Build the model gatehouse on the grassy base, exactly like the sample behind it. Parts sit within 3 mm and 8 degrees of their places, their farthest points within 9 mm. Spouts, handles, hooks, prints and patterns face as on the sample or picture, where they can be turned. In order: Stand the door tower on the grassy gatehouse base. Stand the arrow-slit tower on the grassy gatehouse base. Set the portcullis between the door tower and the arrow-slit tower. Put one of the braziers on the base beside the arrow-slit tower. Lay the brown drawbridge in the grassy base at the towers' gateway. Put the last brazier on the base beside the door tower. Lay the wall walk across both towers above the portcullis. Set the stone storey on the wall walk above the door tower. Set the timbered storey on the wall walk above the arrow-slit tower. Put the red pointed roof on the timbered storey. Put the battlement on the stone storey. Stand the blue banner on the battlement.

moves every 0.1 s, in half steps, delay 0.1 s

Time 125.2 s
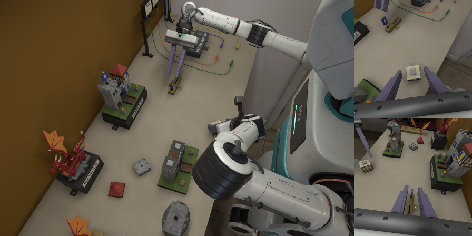C557 R495693426475569433406500535029e583661451 L541705373480582554594500534068e519603289

L495546512
L497538511
L497528506
L498514504
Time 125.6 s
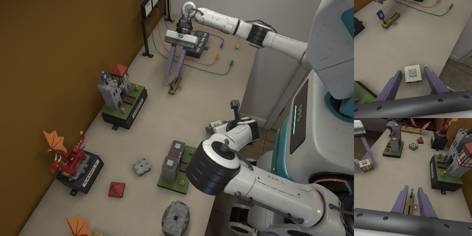C557 R495693426475569433406500535029e583661451 L540714376480582554594500534068e517611293

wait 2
L502500499500500500460
L500500500500500500460
L500500500499500498460
hold
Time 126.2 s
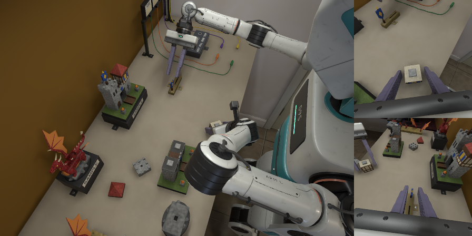C557 R495693426475569433406500535029e583661451 L539715376480582554594500534068e516613293

L500500500500500500460
L500500500500500500490
L500500500500500500490
L500500500500500500490
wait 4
L500486500
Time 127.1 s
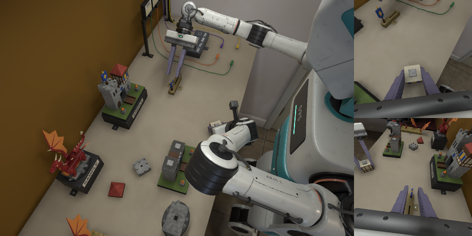C557 R495693426475569433406500535029e583661451 L539715376481582554594500534043e516612293

L497470499500498500500e511470496
L484452489500488500500e518450483
L468442477500480500500e520444467
L453446467500470500500
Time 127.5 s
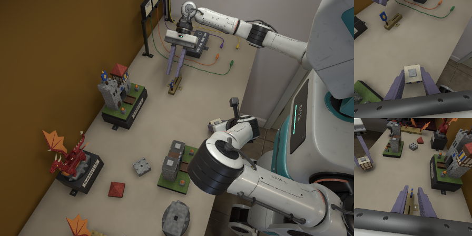C557 R495693426475569433406500535029e583660451 L538709375479582553593500538043e518606291

L444454461500464500500
L438458458499462503500e514468461
L438458458499462503500e516466465
L442458457500462500500e519468465
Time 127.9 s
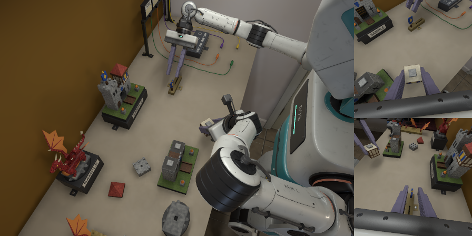C557 R495693426475569433406500535029e583661451 L526698367466582546580500559043e521598282

L442456457500462500500e519470465
L440456457498462501500e518474468
L440458457498462501500e516478472
L442460457500462500500e515480475
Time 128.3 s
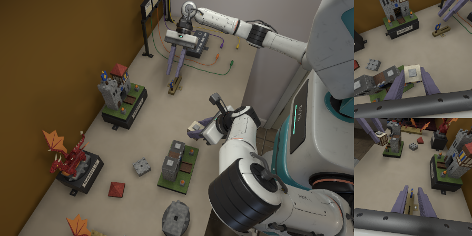C557 R495693426475569433406500535029e583661451 L513688357455582534560500580043e525592274

L444466456501464502500e514484480
L451494460499468503500e503498494
L458520469498472501500e492510510
L476532484500484500500e488514514
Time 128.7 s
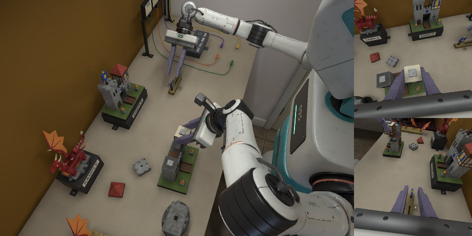C557 R495693426475569433406500535029e583661451 L501683348447582521536500593043e527589270

L491530493e489512513
L502518499
L502506499
hold
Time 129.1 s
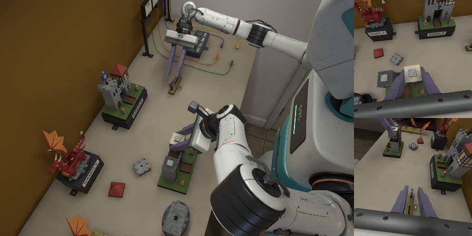C557 R495693426475569433406500535029e583660451 L498688346445582517530500595043e525591272

L500500500
hold
L498504501500498500500
L498508501499498503500
L498510501
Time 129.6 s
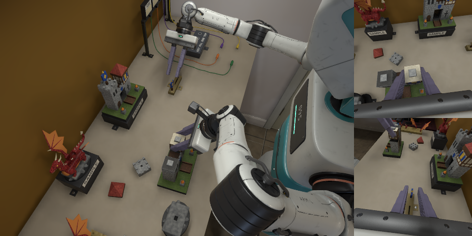C557 R495693426475569433406500535029e583660451 L498689346445582517529500596043e525592273

L498510501
L500512500
L502516499
L502526499
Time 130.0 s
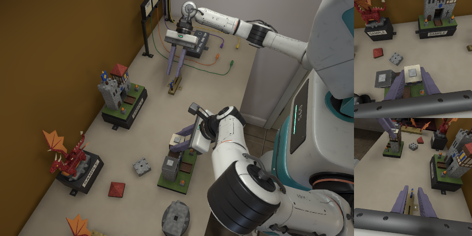C557 R495693426475569433406500535029e583660451 L498691346444581517529500596043e524593274

L502534499
hold
L501536497
hold
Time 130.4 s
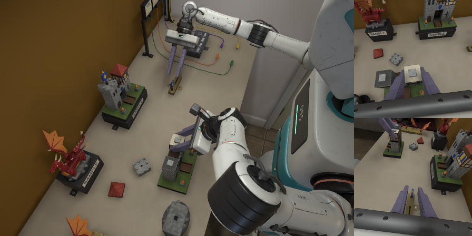C557 R495693426474569433406500535029e583660451 L498691346443580517529500596044e524593274

hold
L502522499
L502510499
L502498499
L502490499e507490496
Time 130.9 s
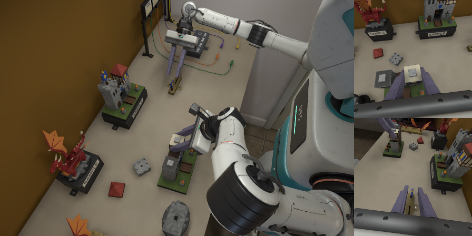C557 R495693426475569433406500535029e583661451 L498691346444581517529500596043e524593274

L500488500e508490498
Le504494500
hold
hold
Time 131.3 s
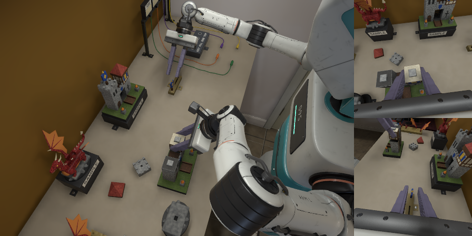C557 R495693426475569433406500535029e583661451 L498689346444581516529501596043e525592274

hold
L502504499
L502508499498502501500
L502510499
L500510500497500499500
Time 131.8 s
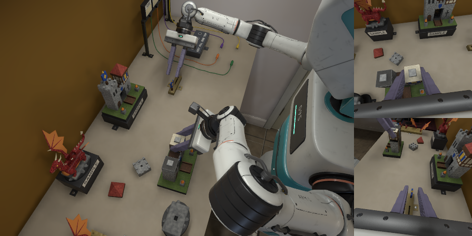C557 R495693426475569433406500535029e583661451 L498690346444581516530501596043e525592274

L500512500
L500514500
L499518498
L501522497
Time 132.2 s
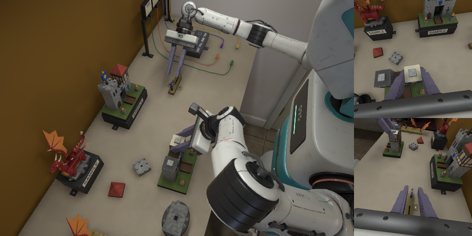C557 R495693426475569433406500535029e583661451 L498692346444581515530502596043e524593276

hold
hold
L499512498
L499502498497500499515
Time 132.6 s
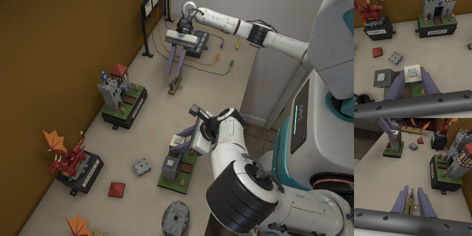C557 R495693426475569433406500535029e583661451 L498692346444581517530501596043e524594275

L499500498
hold
hold
hold
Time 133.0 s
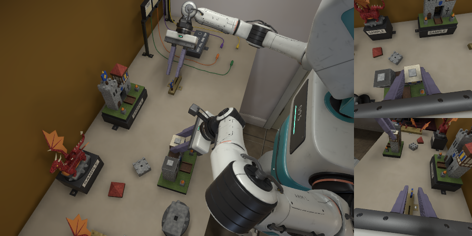C557 R495693426475569433406500535029e583661451 L498692346444581516530501596053e524594275

hold
L502498499
L504488500
L504476500e514482492
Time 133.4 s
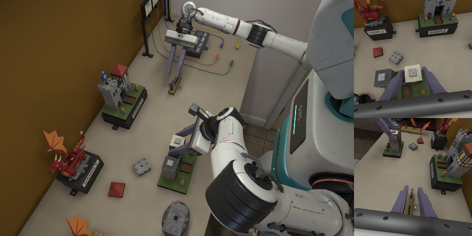C557 R495693426475569433406500535029e583661451 L498692345444581516530502596058e524593275

L500458500e519476484
L489450502500498500516e517478481
L454474509500496500500e500500493
L420508517500494500500e481524511
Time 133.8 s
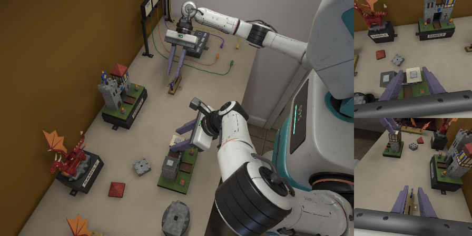C557 R495693426475569433406500535029e583660451 L498684346444581515529502596058e527589272

L404526522502494499500e473534521
L403526520502494499500e471540522
L405524512500494500500e465556507
L406528498501492502500e465560500
